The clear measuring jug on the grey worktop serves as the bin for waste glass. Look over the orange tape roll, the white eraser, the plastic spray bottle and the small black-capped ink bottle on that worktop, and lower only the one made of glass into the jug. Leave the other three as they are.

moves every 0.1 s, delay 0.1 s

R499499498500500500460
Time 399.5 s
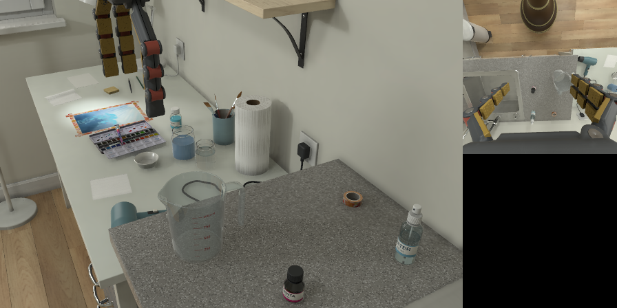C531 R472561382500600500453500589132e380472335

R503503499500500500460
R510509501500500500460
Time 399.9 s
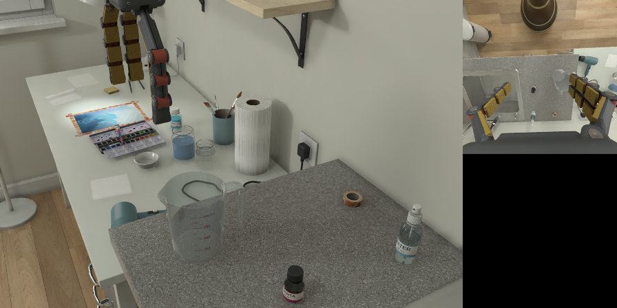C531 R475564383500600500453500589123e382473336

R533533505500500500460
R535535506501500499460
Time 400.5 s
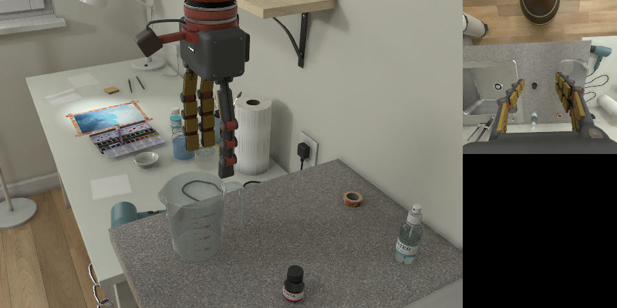C531 R497587388499600500454500589069e404486345

R534538506
R533539506
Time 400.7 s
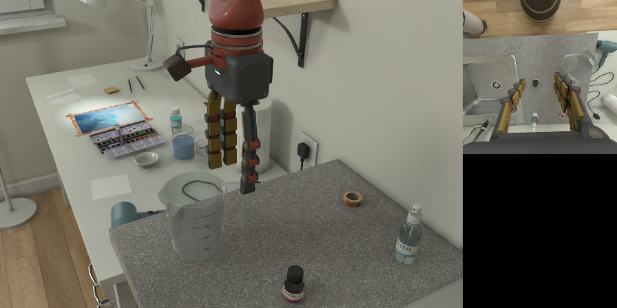C531 R505595389499600500454500589066e411493347

R532539506
R531539506
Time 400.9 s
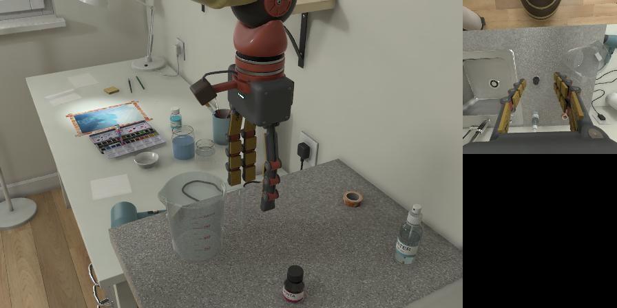C531 R512604391499600500454500589066e419500350

R530540505
R528541505
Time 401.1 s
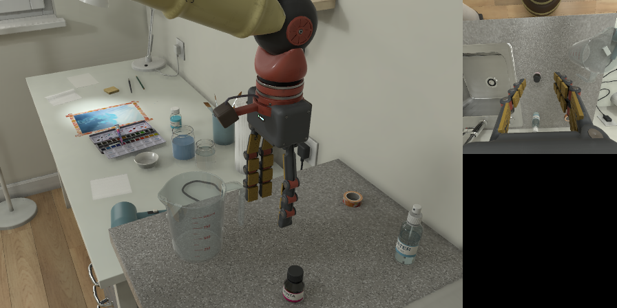C531 R519613392499600500454500589066e425509352

R523540504
R518536503
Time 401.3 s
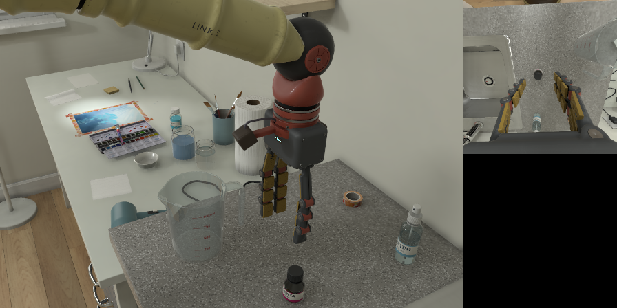C531 R525622394499600500454500589066e431518354

R511528502
R504520500
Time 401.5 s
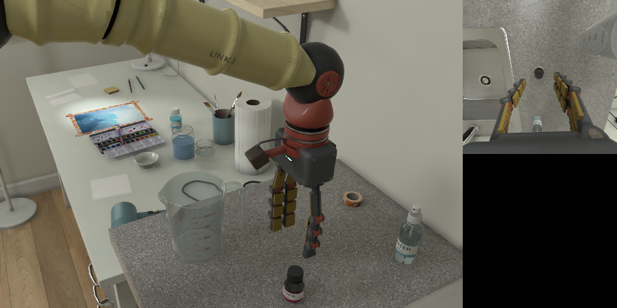C531 R529630394499600500454500589066e435526356

R500510499
hold
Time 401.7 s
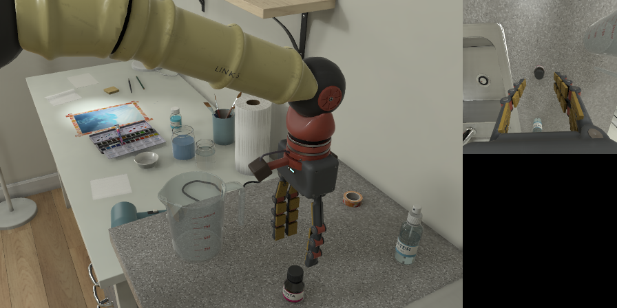C531 R530634394499600500454500589066e437529356

hold
hold
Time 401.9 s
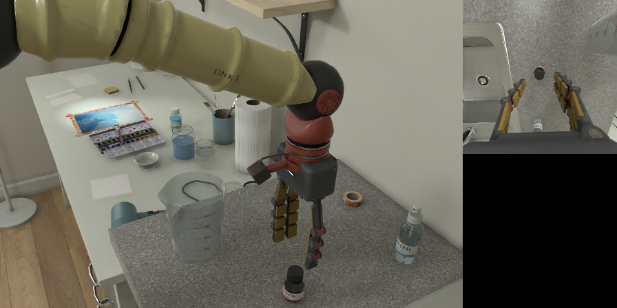C531 R530635394500600500454500589066e437529356

hold
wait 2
R498497499
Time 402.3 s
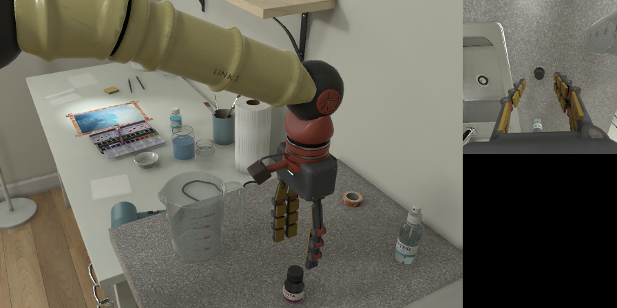C531 R530635394500600500454500589066e437530356

R498496498
hold
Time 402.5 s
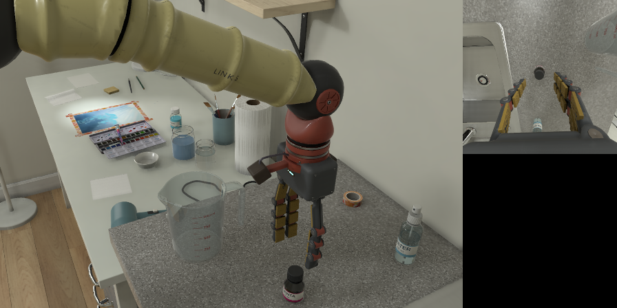C531 R530635394500600500454500589066e437529356

hold
hold
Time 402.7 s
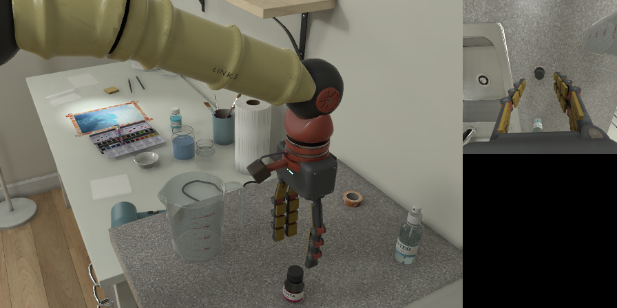C531 R530634394500600500454500589066e437529356

R499507499500500500486
R499515499
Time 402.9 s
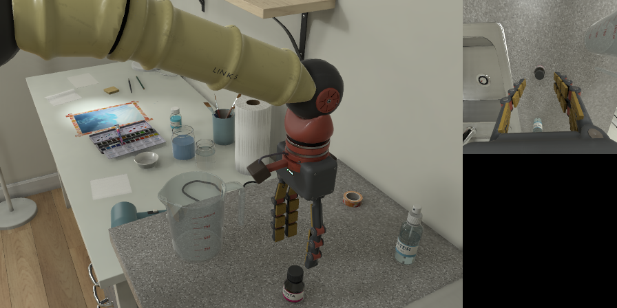C531 R530634394500600500454500589066e437529356

R499523498
R500523499
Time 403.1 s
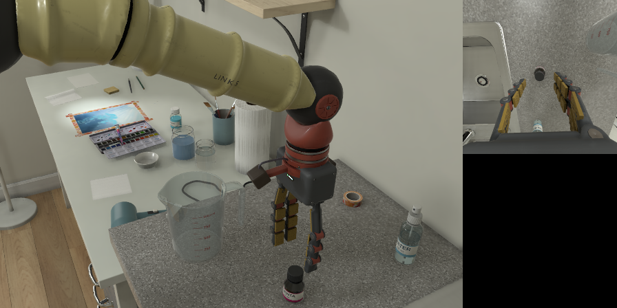C531 R529638394500600500454500589066e438531356

R499522499
R498517499
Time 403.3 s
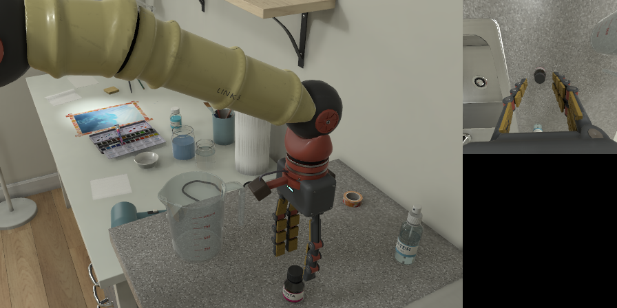C531 R530643394500600500454500589056e439534357

R498512499
R498508498
